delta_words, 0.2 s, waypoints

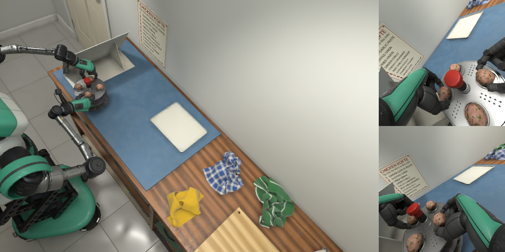R -409 1196 874, 0 48 88, 100 0 0, 20, tips 15 21 124, 15 70 125, 7 44 70, -10 40 62, -21 39 56. L -418 1191 990, 0 100 0, -97 0 -24, 20, tips 15 -22 124, 15 -70 125, 7 -43 70, -10 -41 62, -21 -40 56. Base. Camera 1354, 11 85 51, 99 -13 0

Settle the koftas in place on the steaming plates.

R near 1 close 15t501502499i500498500m500500500r500499500l500500501 L left 2 away 1 close 15t501495499i500505499m500500501r500500500l501500500 B500500500
